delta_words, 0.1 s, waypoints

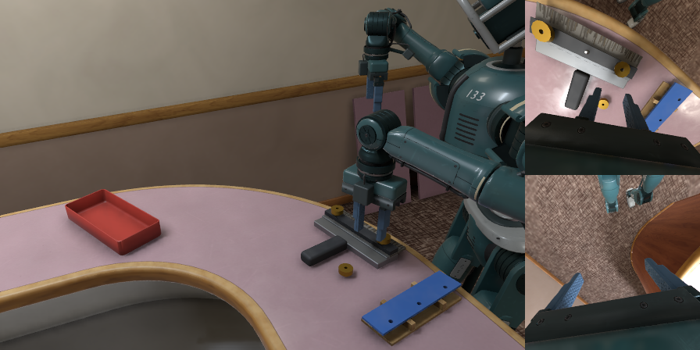R 295 413 1250, 0 100 0, -5 0 -100, 110. L 187 509 751, -1 100 0, 71 1 -70, 40. Base. Camera 590, -2 45 89, 100 5 0

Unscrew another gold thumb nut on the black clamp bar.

R right 0 L right 25 away 15 cw 47 B500499500
